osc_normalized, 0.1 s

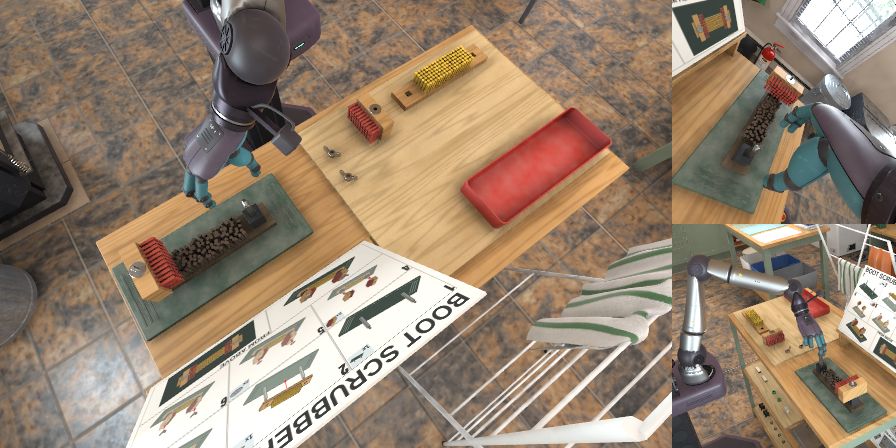R 490 -248 162, 0 1 -100, 0 -100 -1, 75, tips 15 2 125, 24 92 126, 6 91 126, -10 40 66, -21 39 59. Base. Camera 783 -242 660, -26 19 -95, 57 82 1

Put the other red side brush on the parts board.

[0.017, -0.143, 0.006, 0.000, 0.000, 0.000, -0.57, 0.000, 0.000, 0.000, 0.000, 0.000, 0.000, 0.000, 0.000, 0.000, 0.000, 0.000, 0.000, 0.000, 0.000, 0.000, 0.000, 0.000, 0.000]
